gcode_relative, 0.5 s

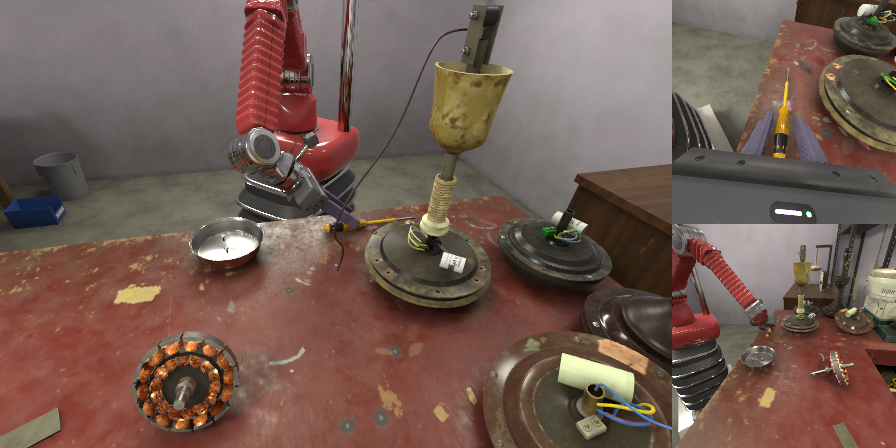R 419 435 37, -56 50 -66, 67 74 0, 40. Camera 1030 728 479, -73 -39 -57, -50 87 4

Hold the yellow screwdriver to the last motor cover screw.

G91 G1 X0.0 Y-0.1 Z-16.9
